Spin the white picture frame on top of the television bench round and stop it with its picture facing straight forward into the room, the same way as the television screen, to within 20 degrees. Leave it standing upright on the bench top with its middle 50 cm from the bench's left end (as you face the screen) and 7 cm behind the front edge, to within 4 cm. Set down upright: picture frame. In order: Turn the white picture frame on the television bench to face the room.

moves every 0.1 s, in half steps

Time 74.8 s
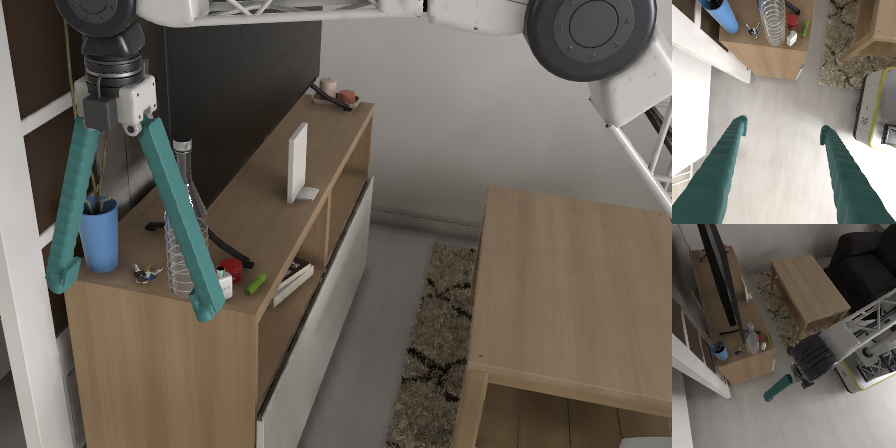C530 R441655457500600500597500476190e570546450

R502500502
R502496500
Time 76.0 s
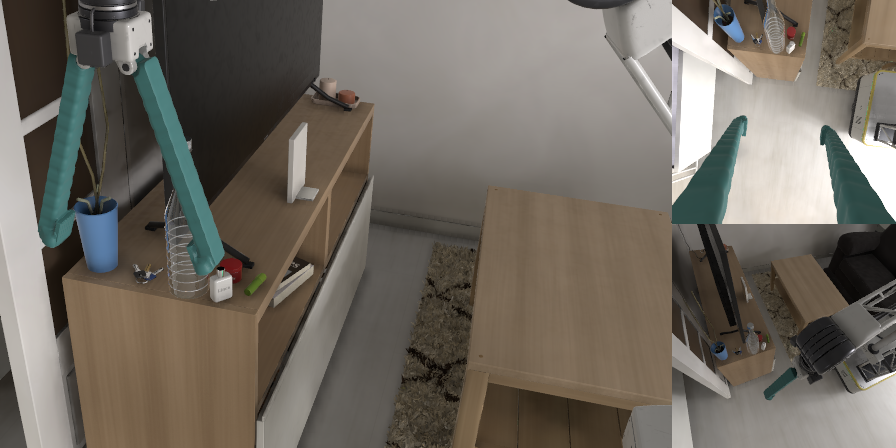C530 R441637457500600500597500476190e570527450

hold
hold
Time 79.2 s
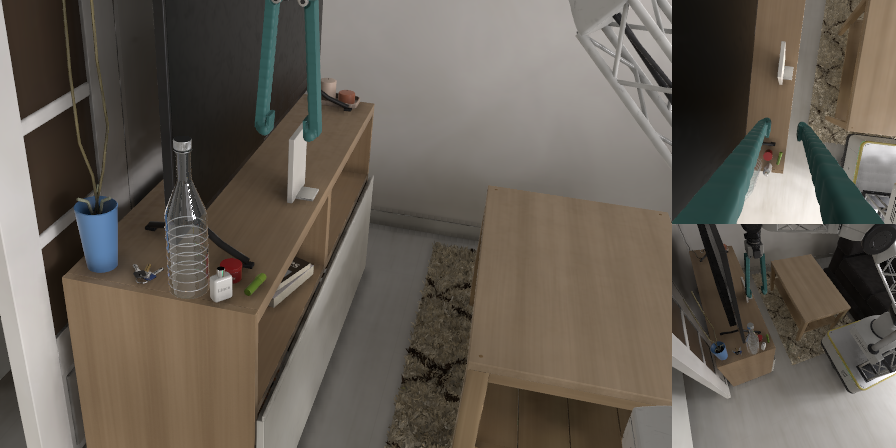C530 R487650604500600499597500476070e587541524

R499530608
R499532608
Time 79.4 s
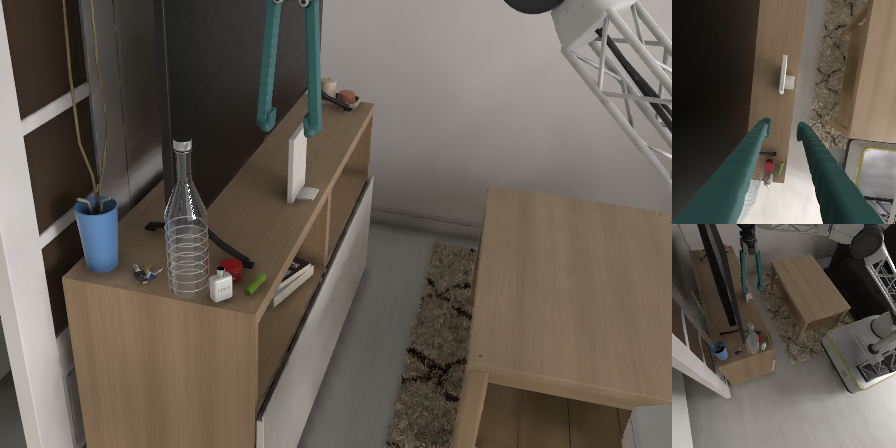C530 R487652615500600499597500476070e584550532

R499534606
R502536600
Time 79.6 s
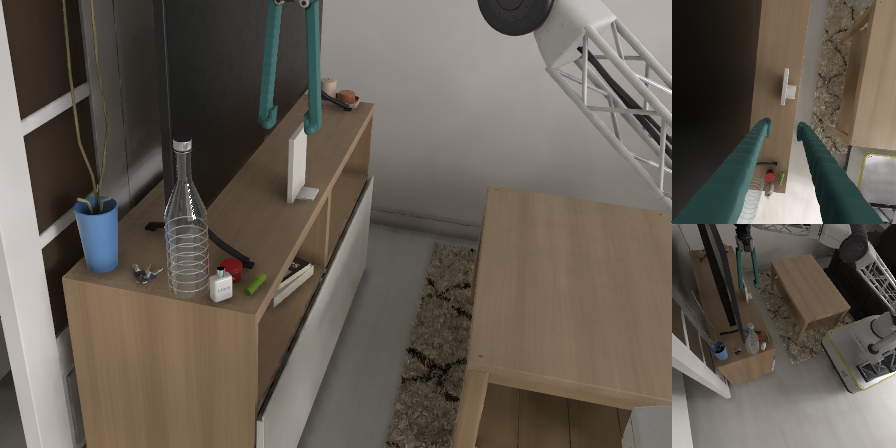C530 R487656626500600499597500476070e581560540

R501536586
R503532567
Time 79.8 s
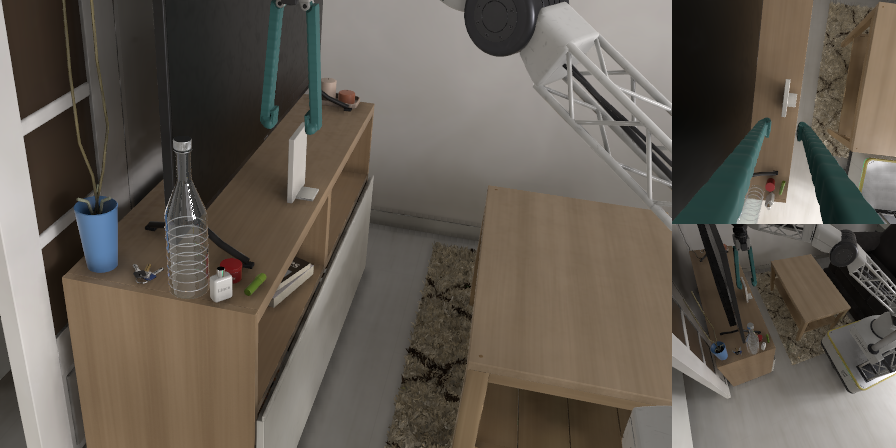C530 R487659635500600499597500476070e579571548

R503524546
R503512526
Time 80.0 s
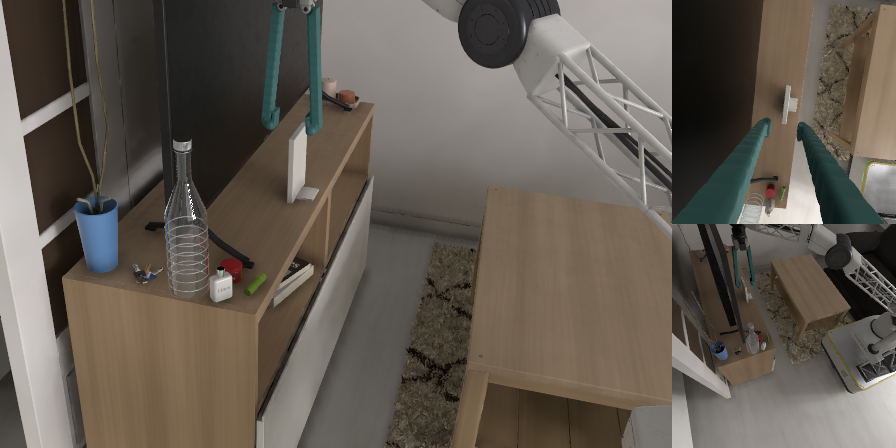C530 R488661638500600499597500476070e578577551

hold
R499502504
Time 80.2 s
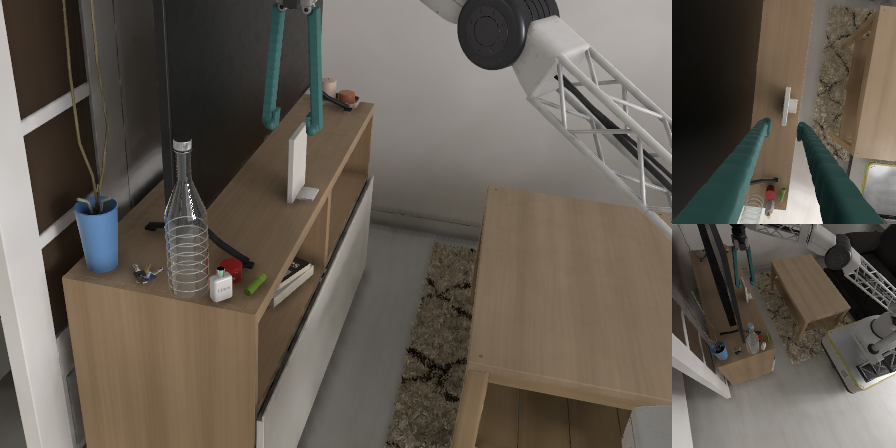C530 R488661639500600500597500476070e578578552

hold
R501506504
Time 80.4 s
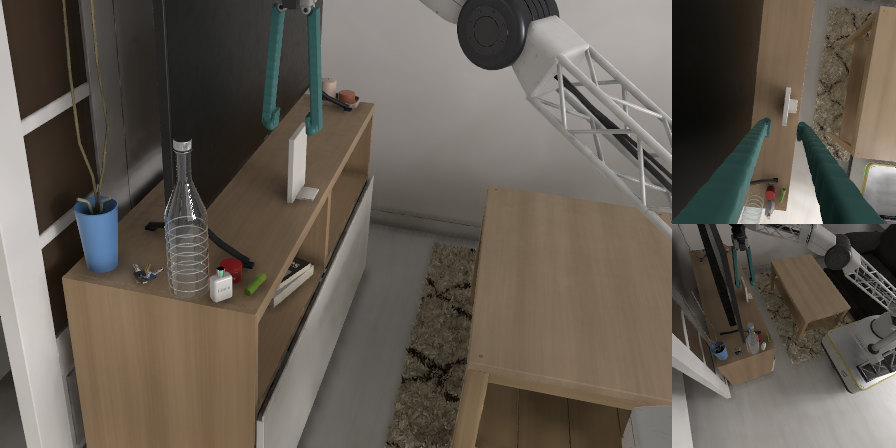C530 R488662639500600500597500476070e578578552

R501522516
R504542530500500500460
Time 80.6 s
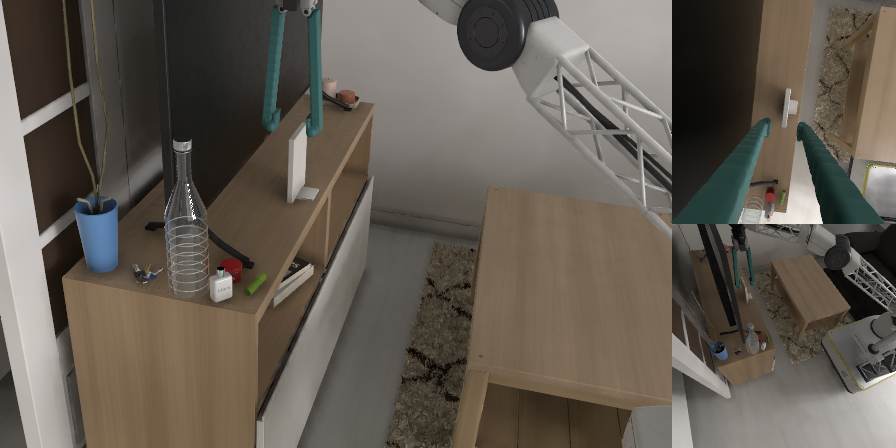C530 R488664641500600500597500476070e578579552

R506562540500500500460
R508562541500500500460
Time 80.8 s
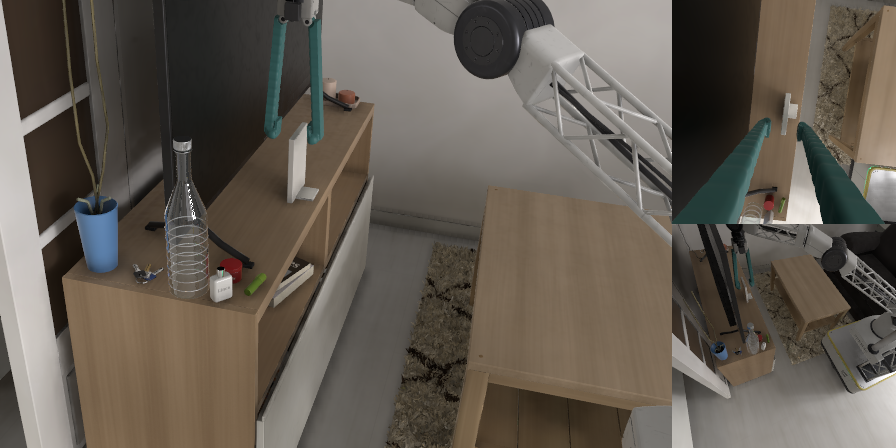C530 R489670645500600500597500476070e578583555

R508562539
R507556535
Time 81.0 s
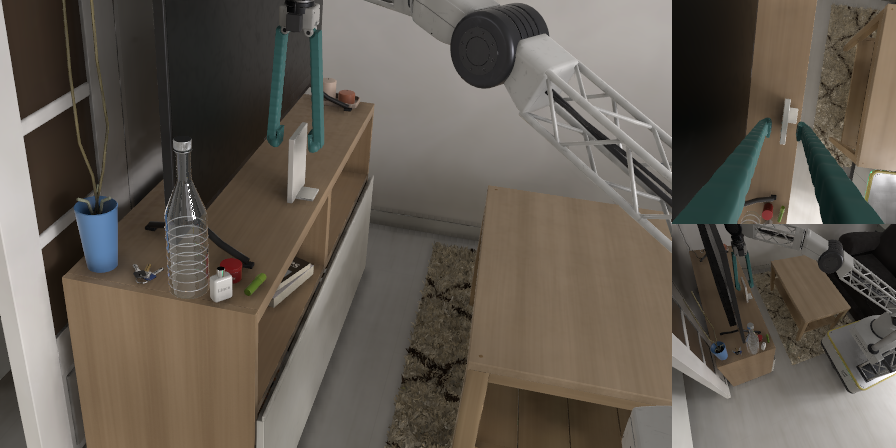C530 R490677648500600499597500476063e578588558

R504538528502500502460
R502524520500500500460
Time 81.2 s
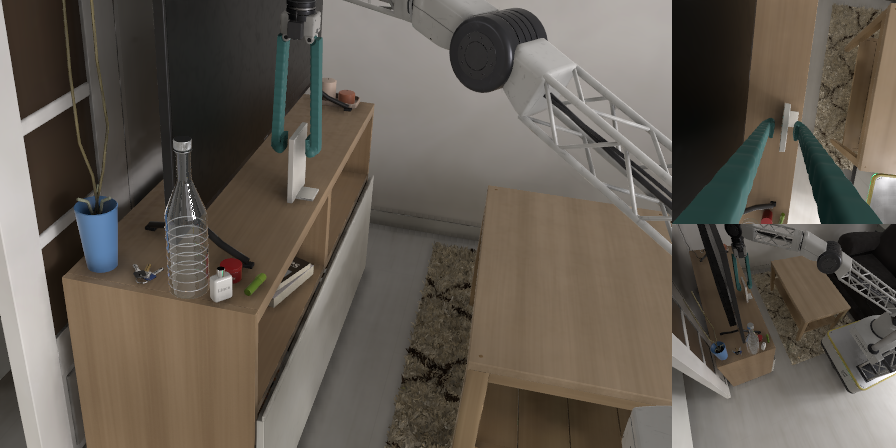C530 R490681651500600500597500476046e578591560

R502510510500500500460
R499510506500500500460
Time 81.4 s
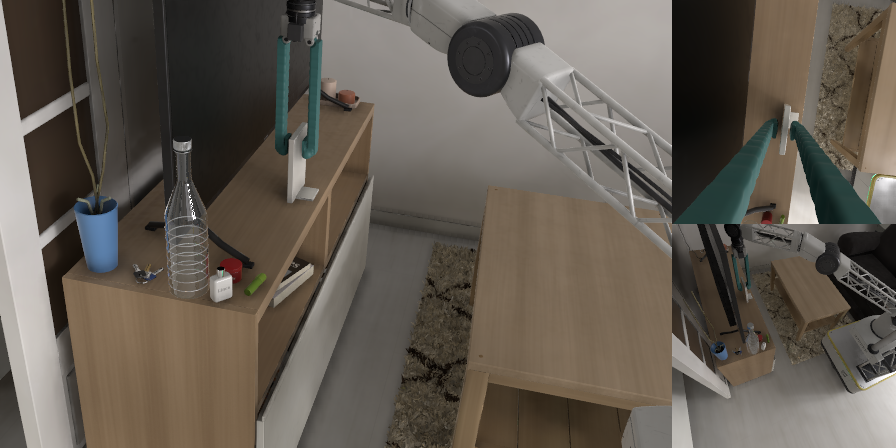C530 R491682651500600499597500476028e577593561

hold
hold
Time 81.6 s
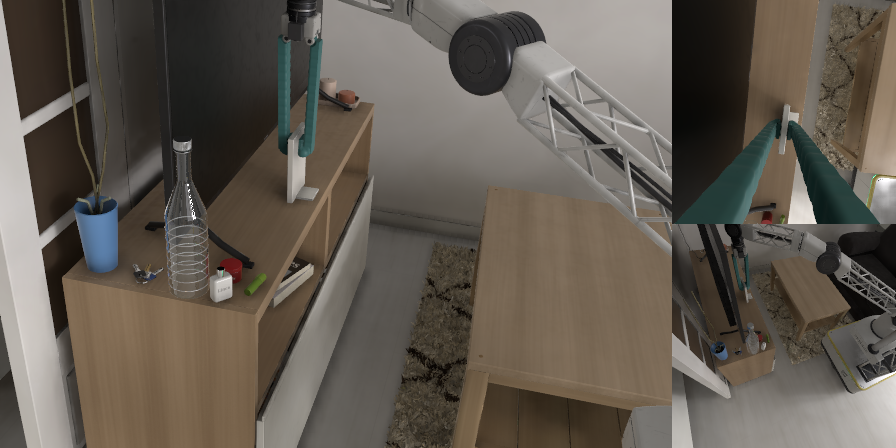C530 R490681651500600500597500476014e578592561

hold
hold
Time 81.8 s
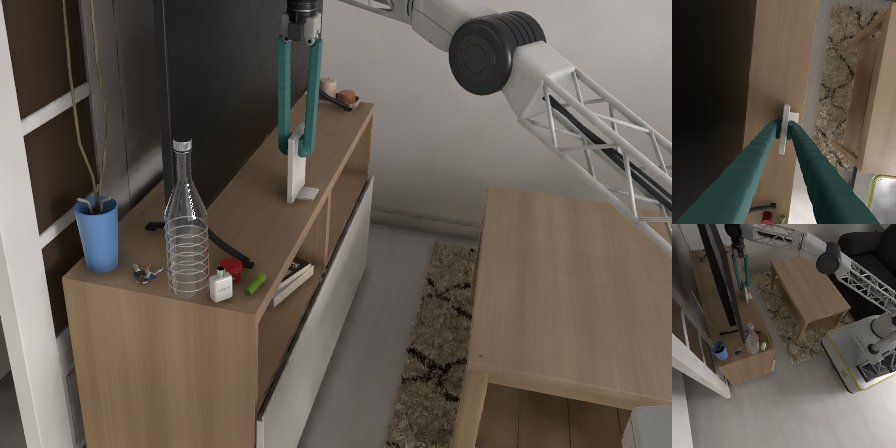C530 R490681651500600500597500476013e578592561

hold
R501502504
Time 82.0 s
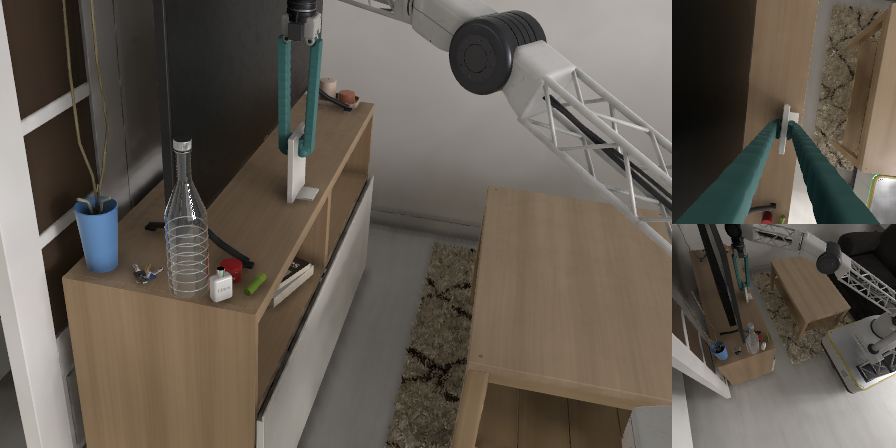C530 R490681651500600500597500476013e578592560

R501496504
R501490504
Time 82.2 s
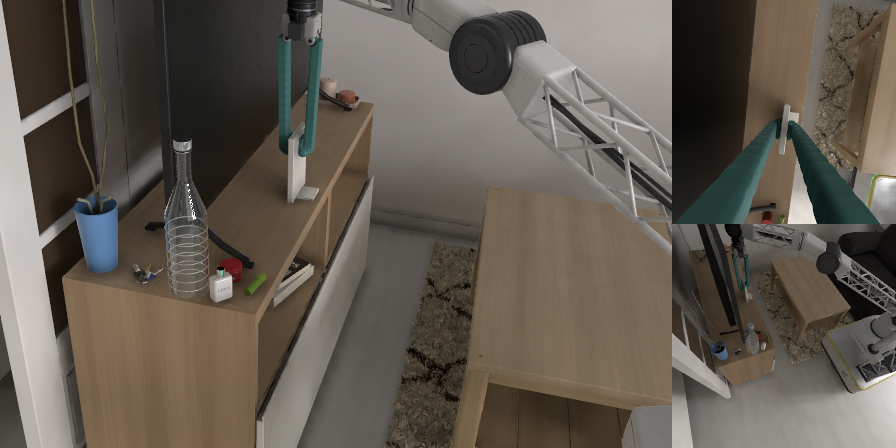C530 R491681652500600500597500476013e578592561

R498484502
R498482502
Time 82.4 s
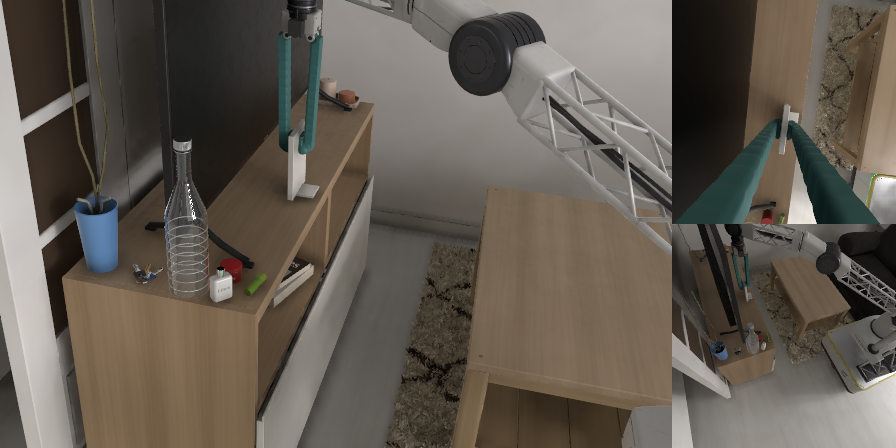C530 R491679651500600500597500476013e578592561

R498486502
hold
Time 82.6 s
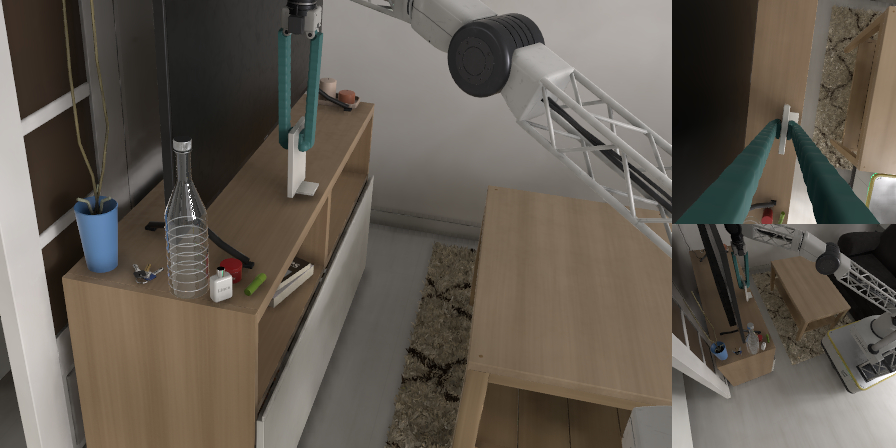C530 R490678651500600500597500476013e577593561

hold
hold
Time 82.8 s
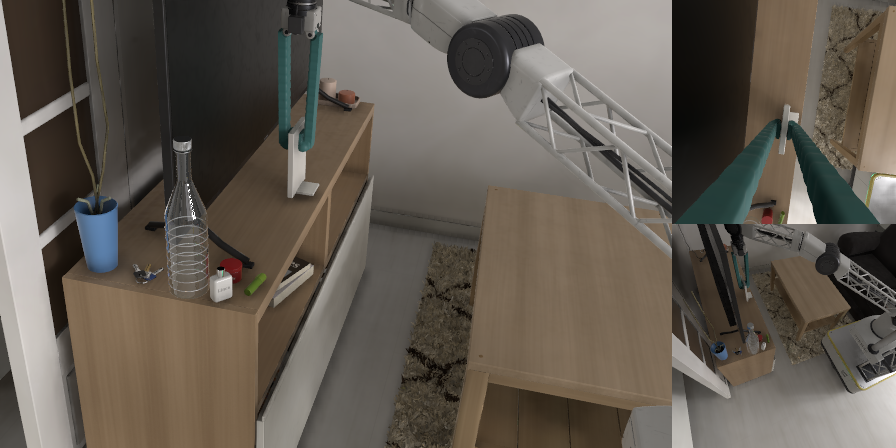C530 R490678651500600500597500476013e577594561

hold
R499500504
R499500506
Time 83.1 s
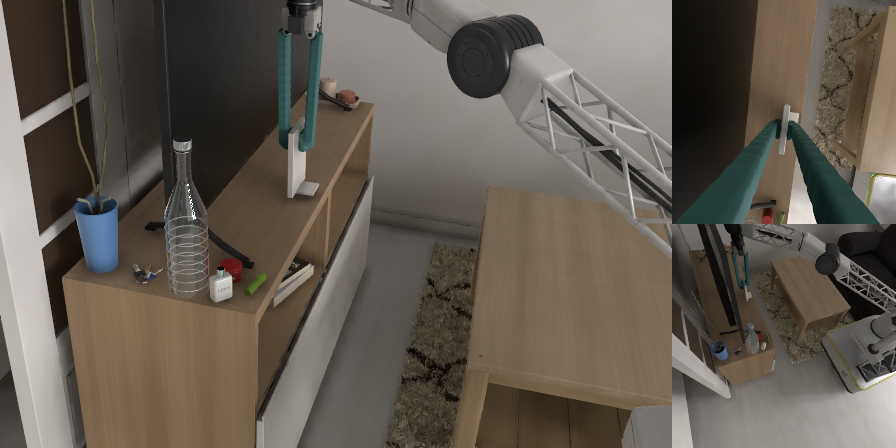C530 R490678651500600500597500476013e577594561

hold
hold
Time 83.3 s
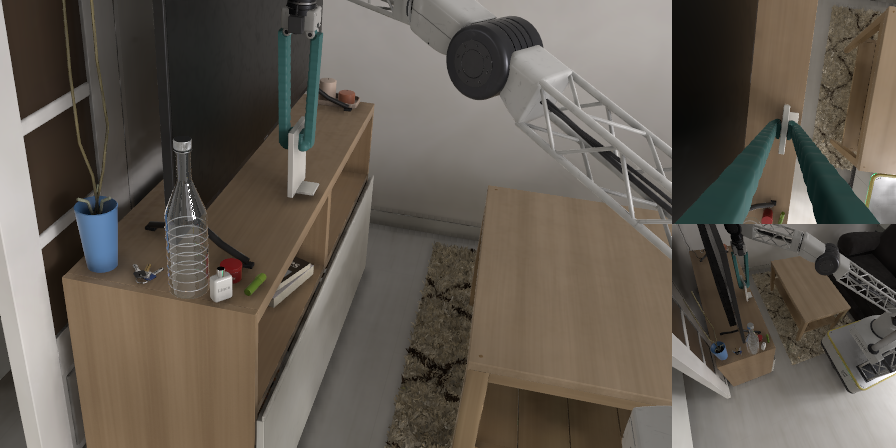C530 R490678652500600500597500476013e577595561

hold
R508500509500488500500
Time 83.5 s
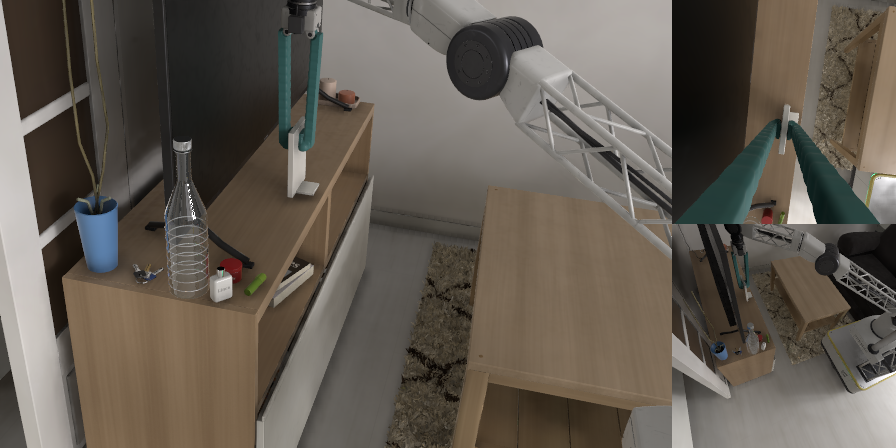C530 R491678652500600500597500476013e577595561

R516500511500476500500
R523500514500468500500
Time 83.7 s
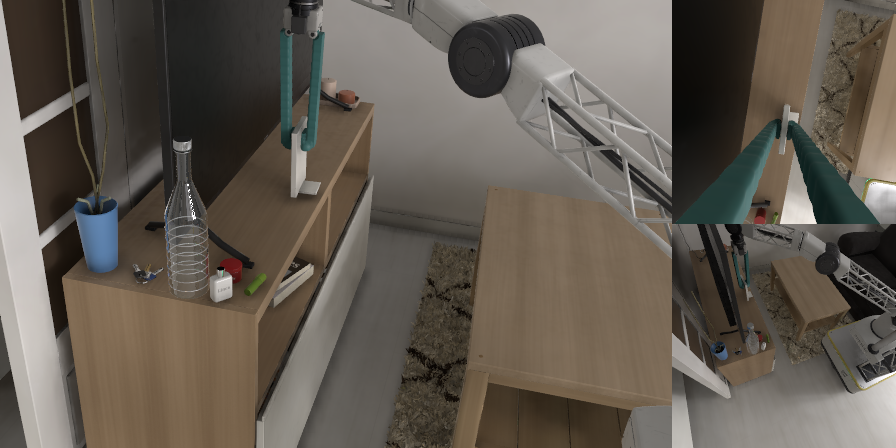C530 R492678653500600500599500484013e578593562

R521500514500460500500
R512500510500444500500
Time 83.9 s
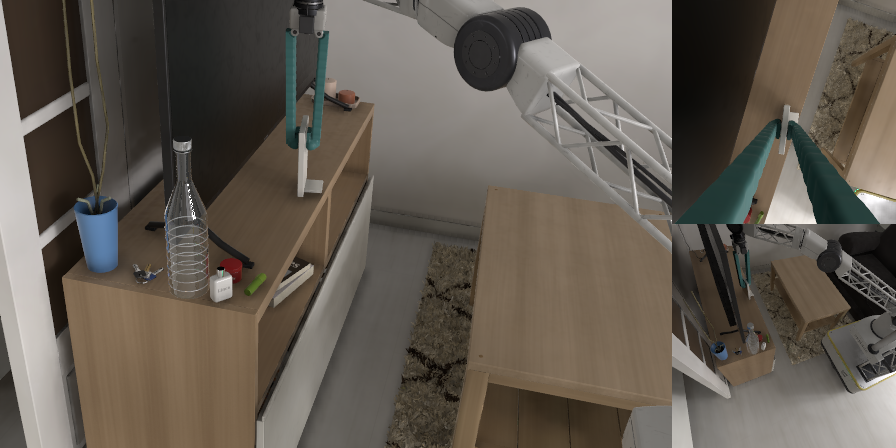C530 R495678654500600500600500499013e580590562

R505500505500428500500
R500500502502420500500
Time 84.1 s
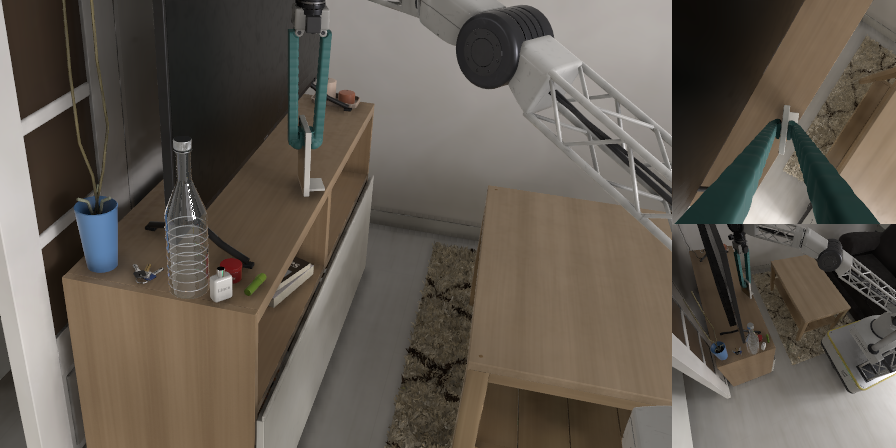C530 R495678654500600500597500524013e581589562

R498500502502418500500
R498498502500418500500
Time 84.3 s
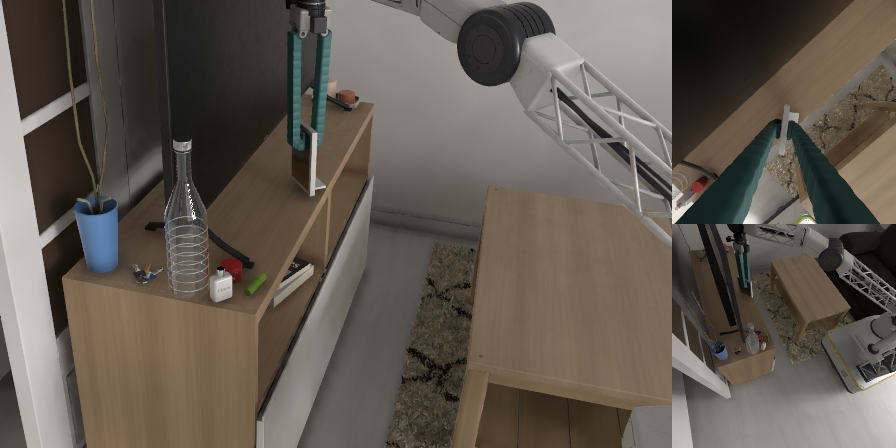C530 R495678654500600500585500552013e581588561

R501502504500418500500
R501502504500418500500
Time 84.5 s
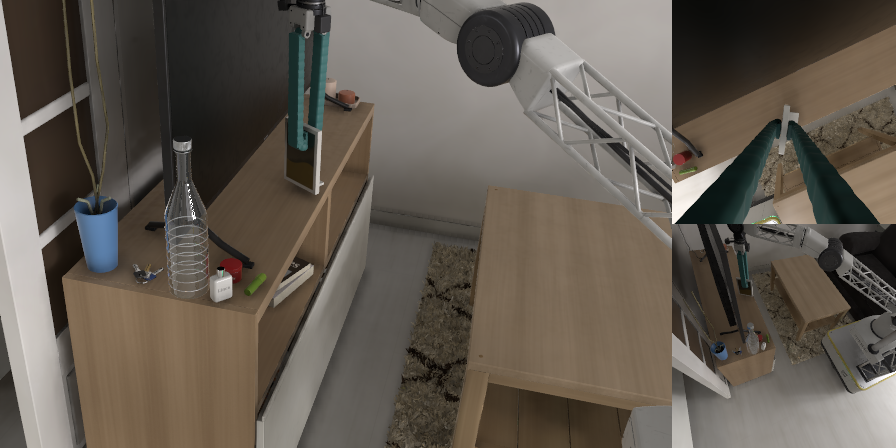C530 R495678654500600500566500575013e581588561

R498498502500418500500
R498502502500418500500
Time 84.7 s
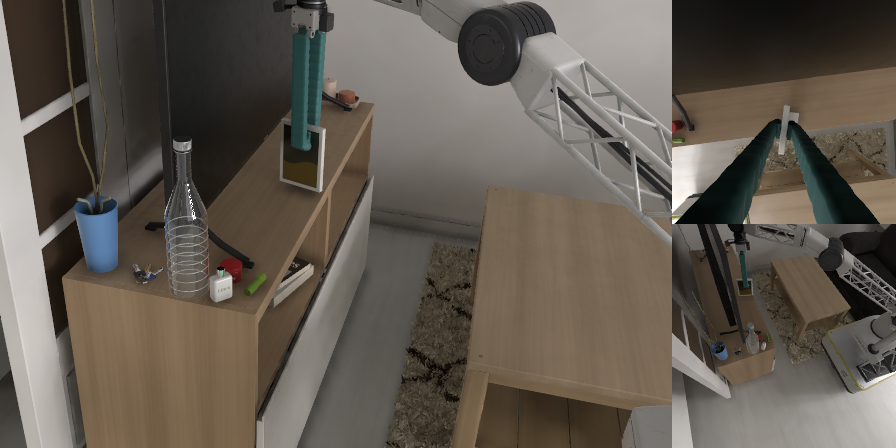C530 R495677654500600500540500591013e581588561

R500502502500418500500
R501498504500418500500
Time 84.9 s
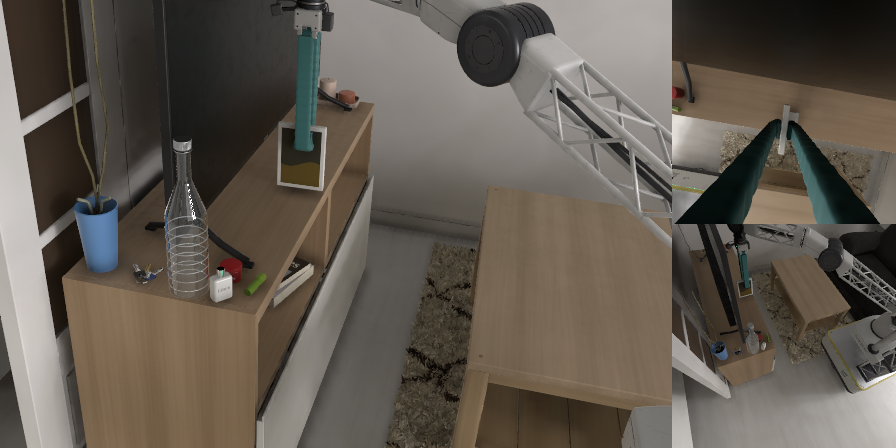C530 R495678654500600500511500599013e581588561

R499500504500420500500
R499502504500420500500
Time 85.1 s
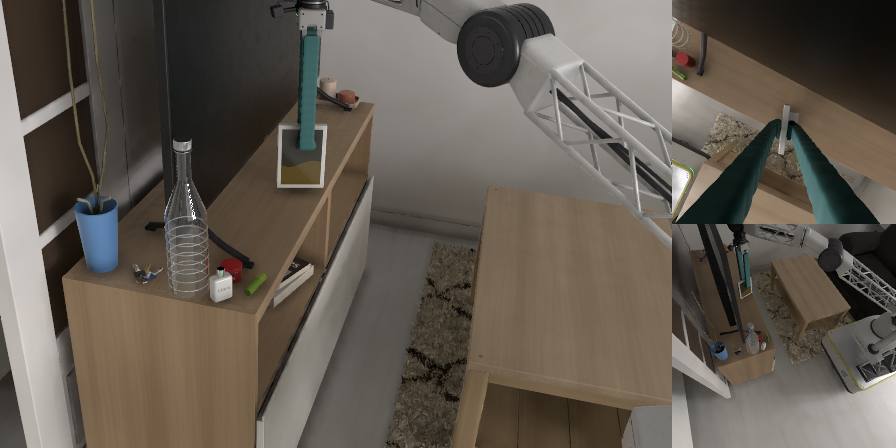C530 R495678654500600500482500598013e581589562

R498500502500418500500
R500500502500418500500
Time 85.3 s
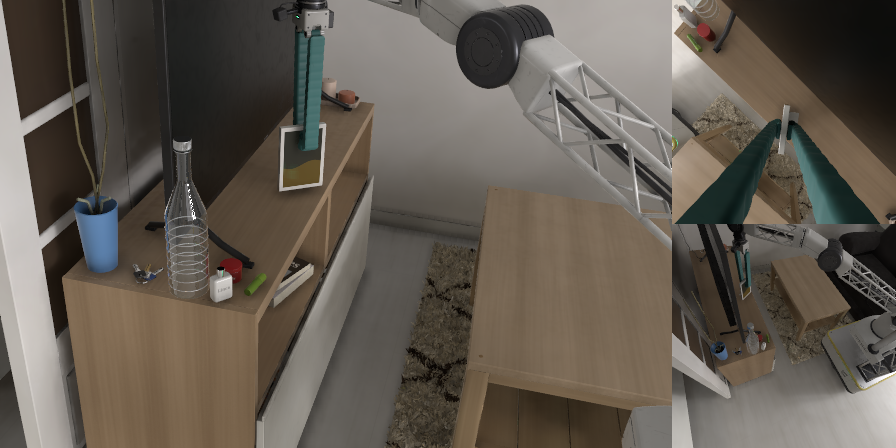C530 R495678654500600500453500588013e581590562

R500500502500418500500
R498500502500418500500
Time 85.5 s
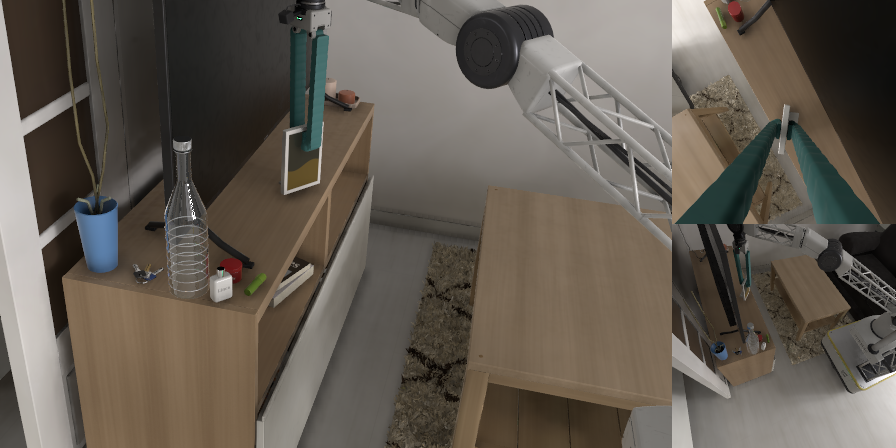C530 R495678654500600500429500570013e581589562

R499500504500424500500
R499506504500438500500
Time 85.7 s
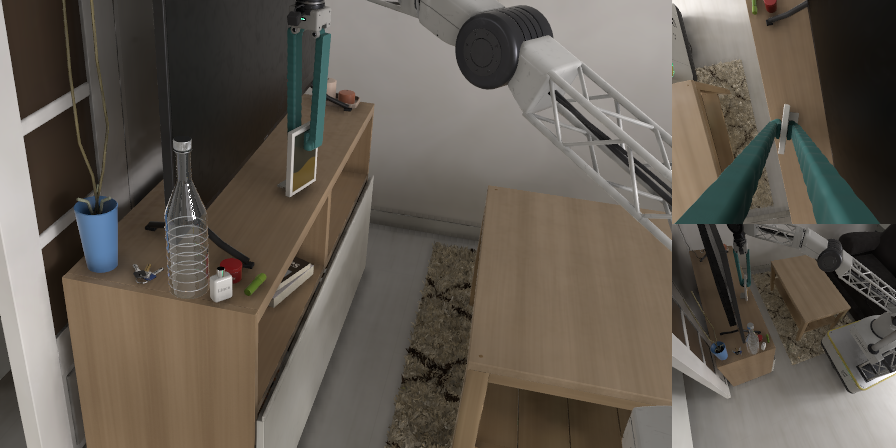C530 R495678654500600500412500547013e580590562

R500510502500456502500
R500514502500472502500
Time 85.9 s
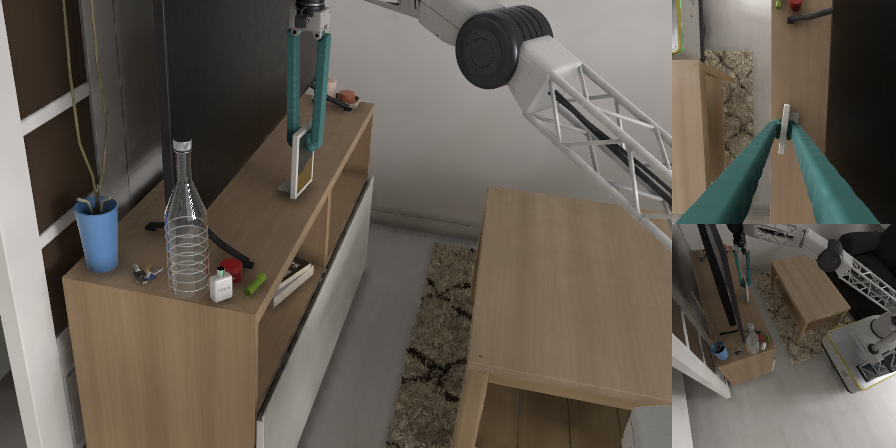C530 R495679654500600500405500531013e581589561

R499514504500484502500
R499514504
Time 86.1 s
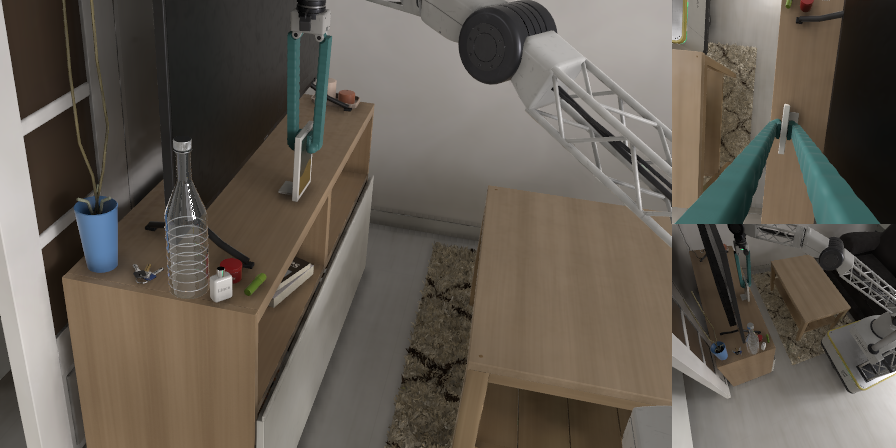C530 R495680654500600500403500525013e581587561

R500510502500498500500
R500504502
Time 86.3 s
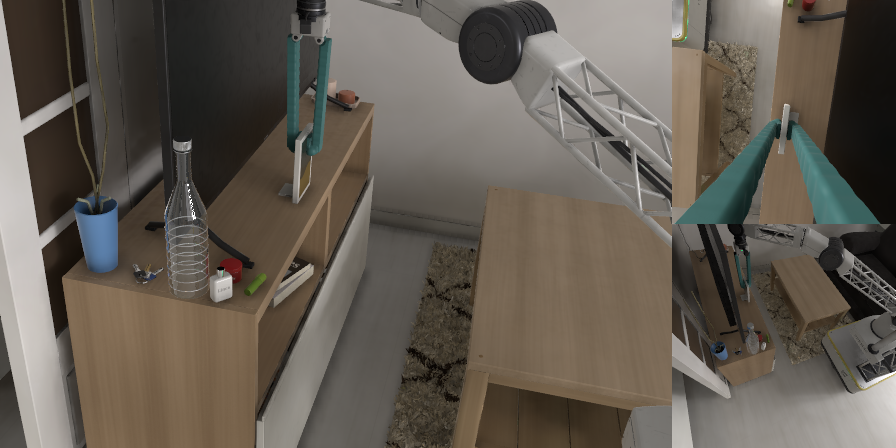C530 R495681654500600500403500524013e581587561

hold
hold
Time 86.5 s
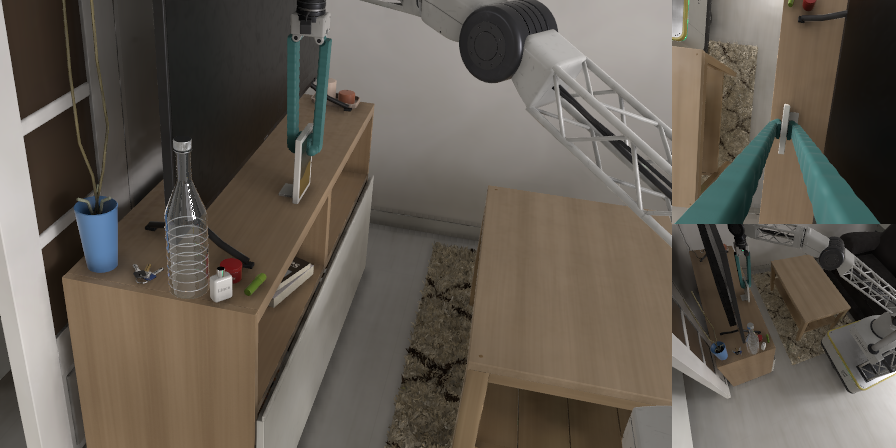C530 R495681654500600500403500524013e581587561

hold
hold
R500504502
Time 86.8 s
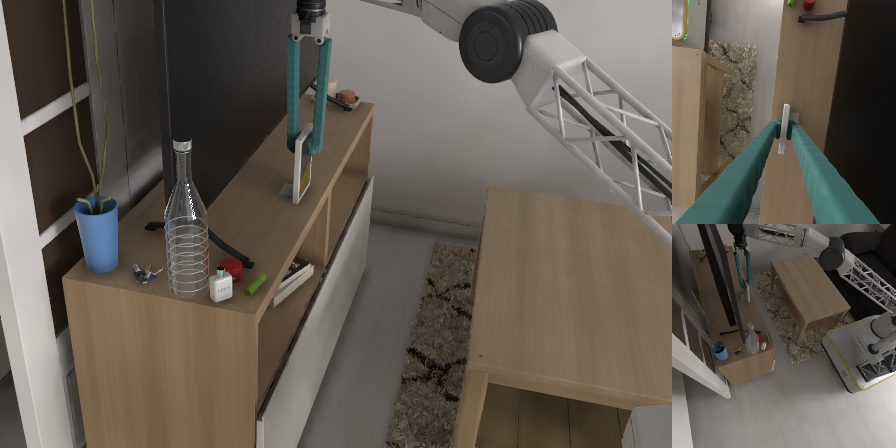C530 R495681654500600500403500524013e581587561

hold
hold
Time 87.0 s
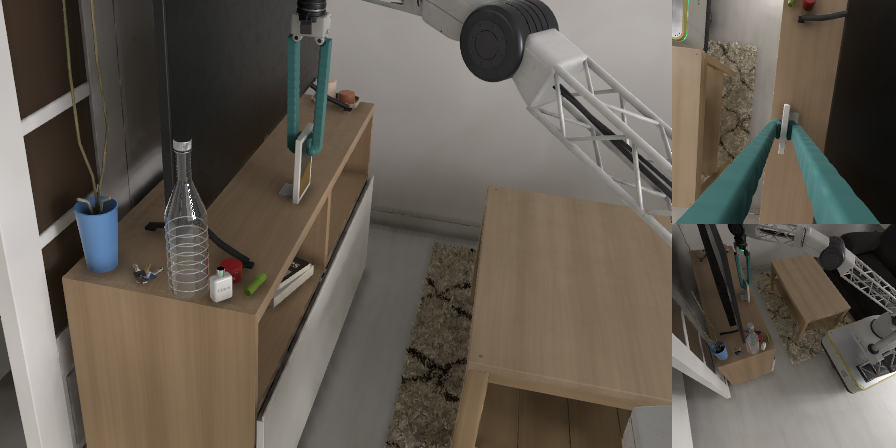C530 R495681654499600500403499524013e582586561

R498506502500500498521
hold
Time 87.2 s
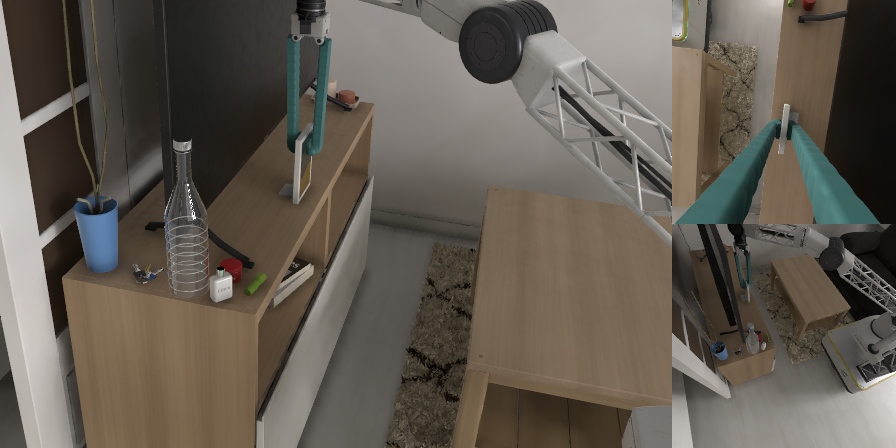C530 R495681654500600500403500524013e581587561

hold
hold
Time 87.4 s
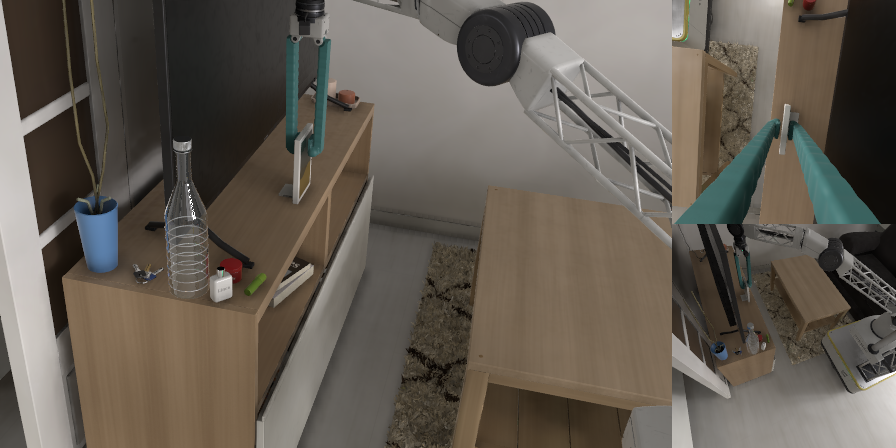C530 R495682654500600500403500524024e581588561

hold
R501500504
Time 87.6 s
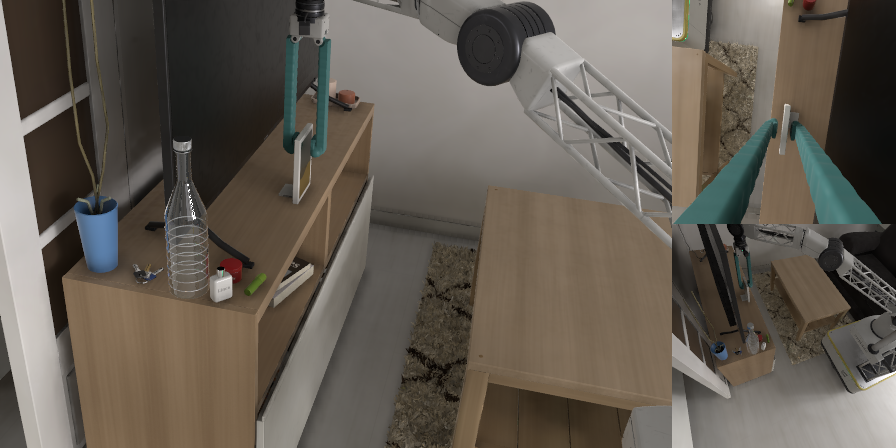C530 R495682654500600500403500524034e581588561

R500494502500500500540
R497472496500500500540
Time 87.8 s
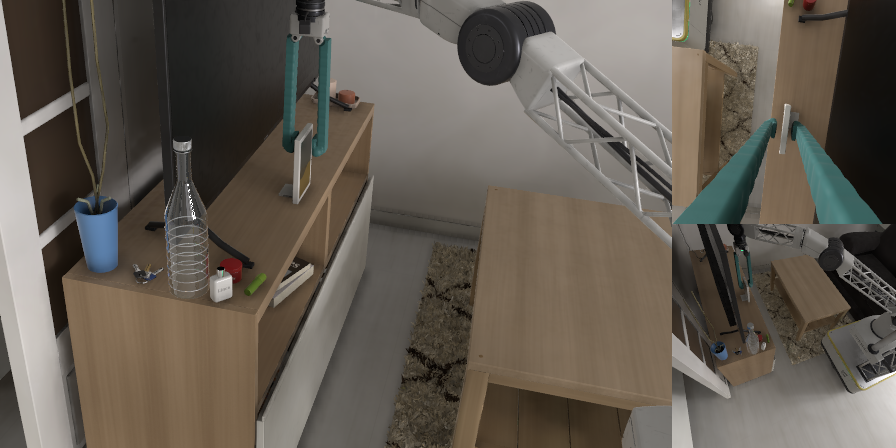C530 R495681654500600500403500524043e581588561

R495446487500500500540
R494426471498500500540
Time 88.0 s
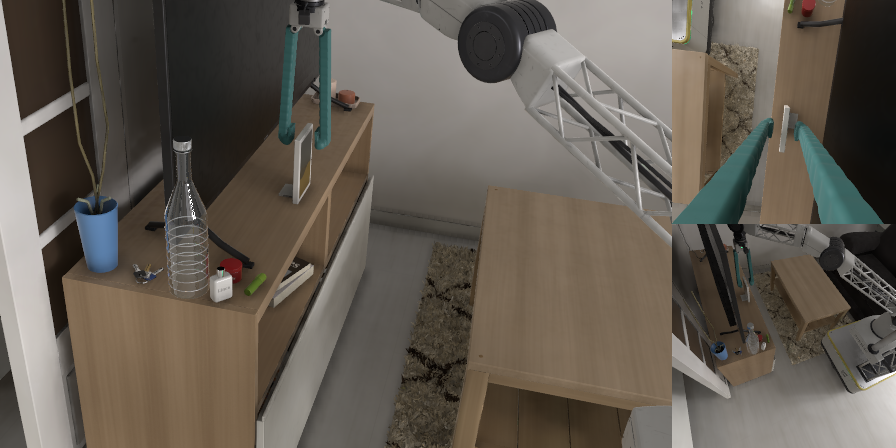C530 R495674652500600501403500524060e581586560

R495418454498500500534
R502418440
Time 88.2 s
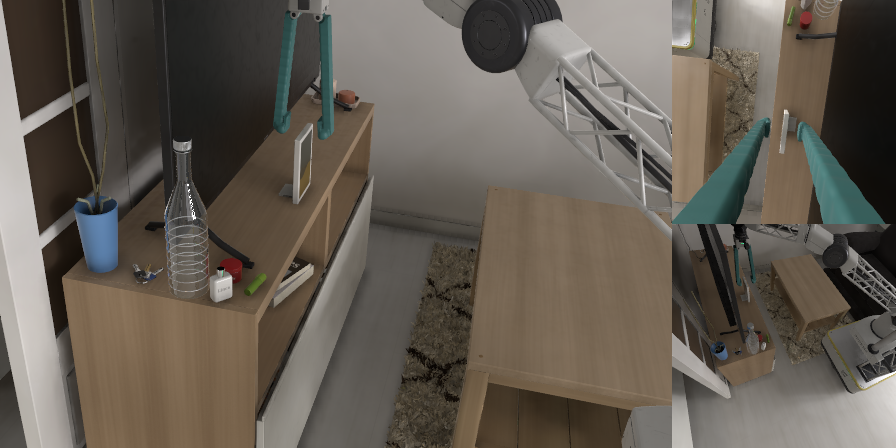C530 R494665646500600500403500524078e581581557

R513422434
R524434436
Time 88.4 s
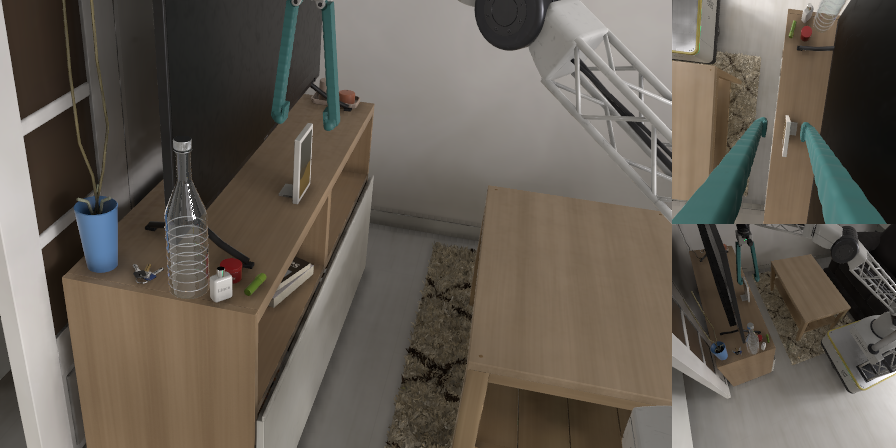C530 R496657639500600500403500524090e584569551

R529448443
R526466458
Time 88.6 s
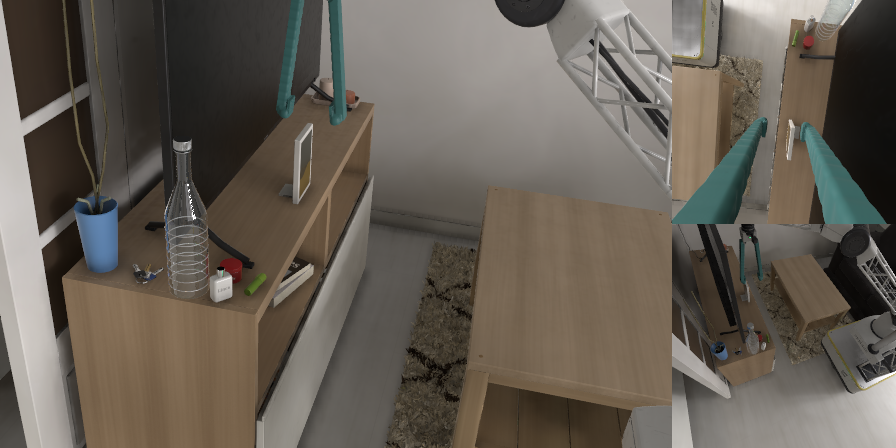C530 R499652633500600501403500524090e588558545

R519482474
R510494490
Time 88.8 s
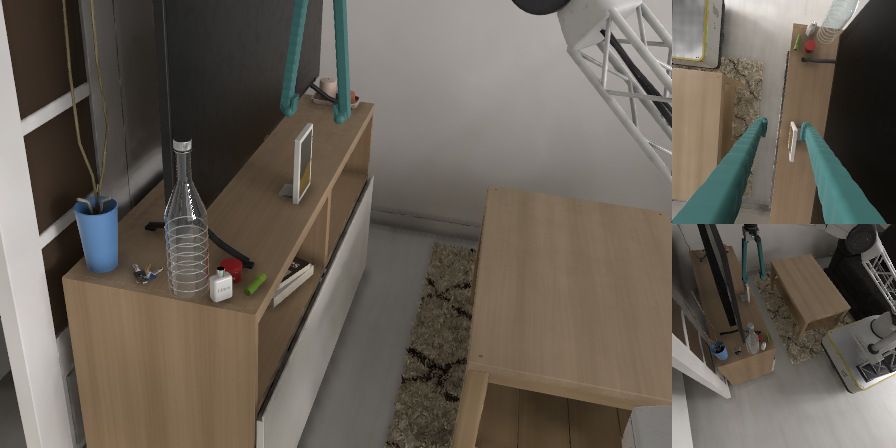C530 R501650631500600500403500524090e590553542

hold
hold
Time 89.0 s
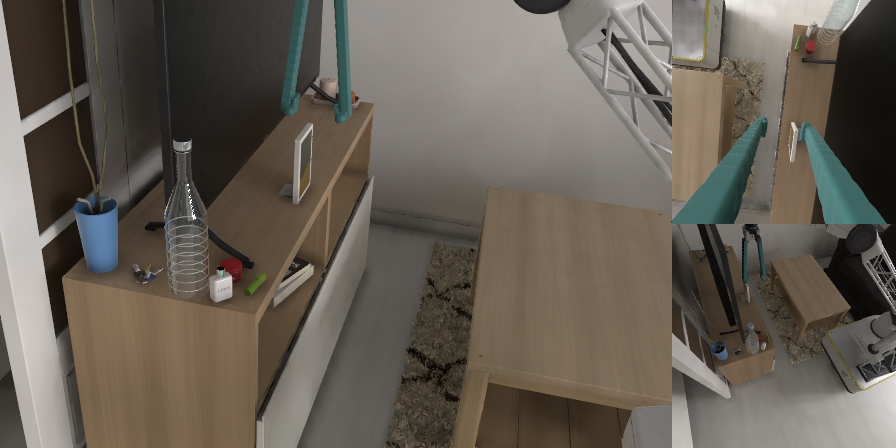C530 R501650631500600500403500524090e591552541

hold
R500502502500500500500
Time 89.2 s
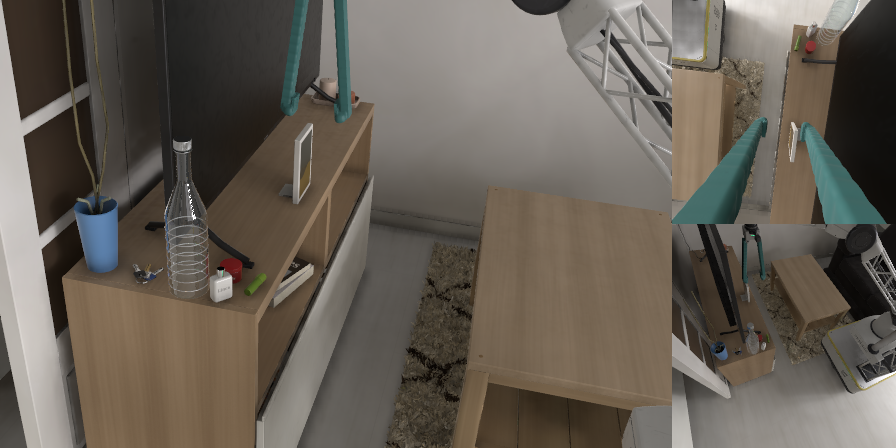C530 R501650631500600500403500524090e590553542

hold
hold
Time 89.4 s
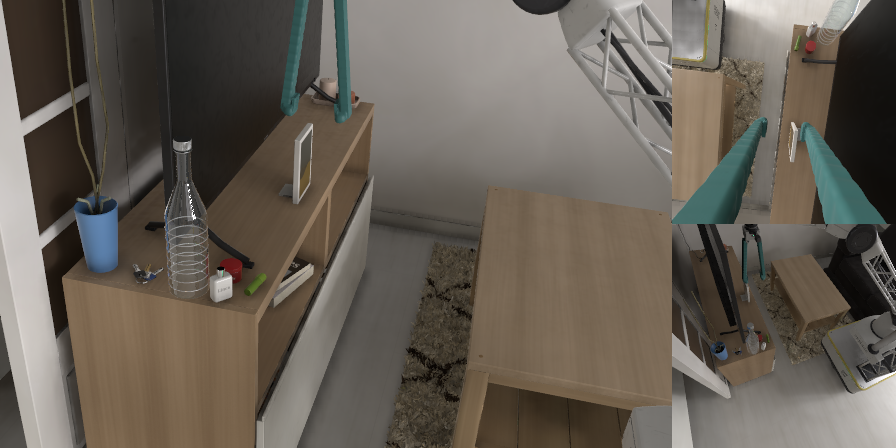C530 R501650631500600500403500524090e590552542

hold
hold
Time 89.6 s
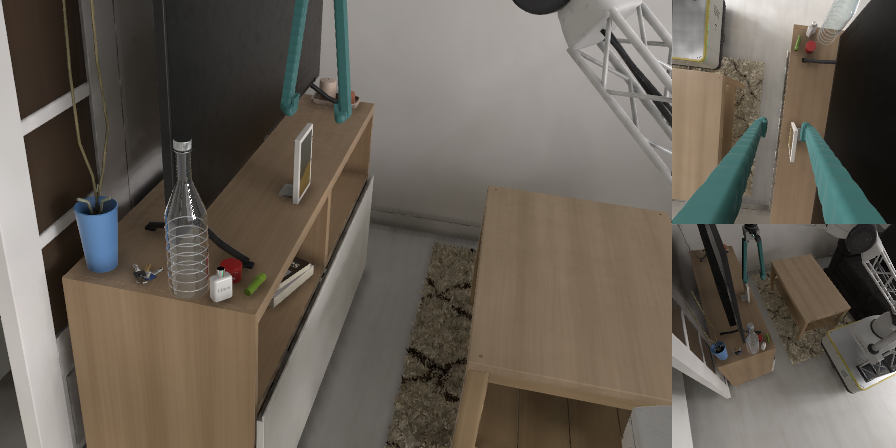C530 R501650631500600500403500524090e590552542

hold
hold
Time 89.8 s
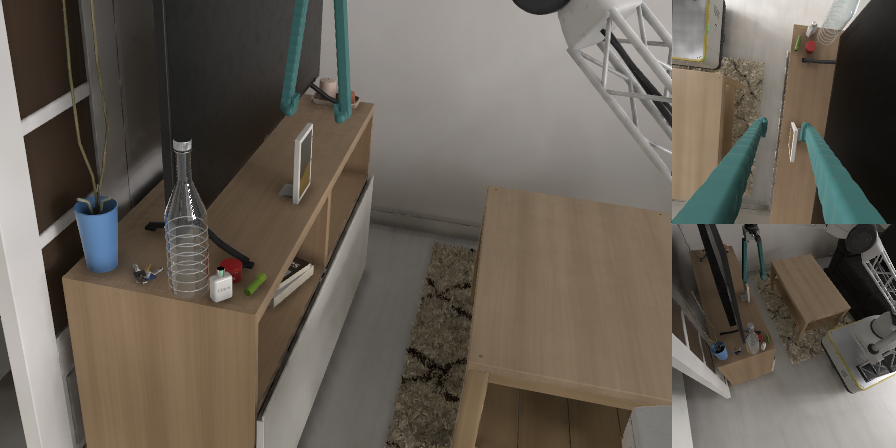C530 R501650631500600500403500524090e590552542

hold
hold
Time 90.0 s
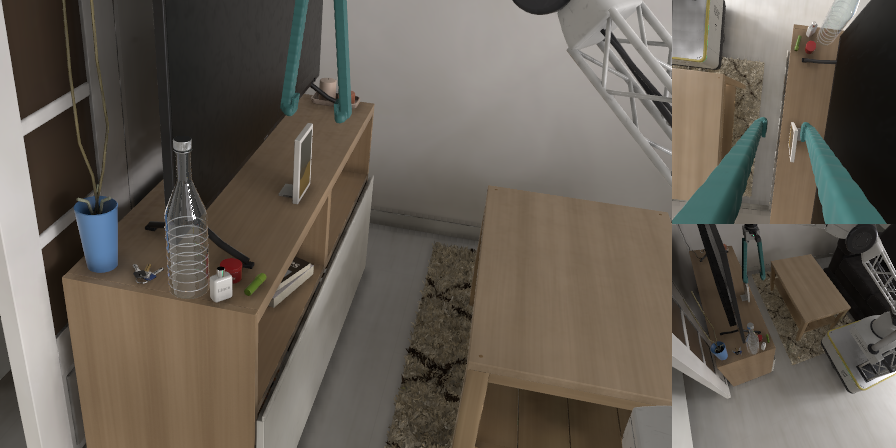C530 R501650631500600500403500524090e590552542

done
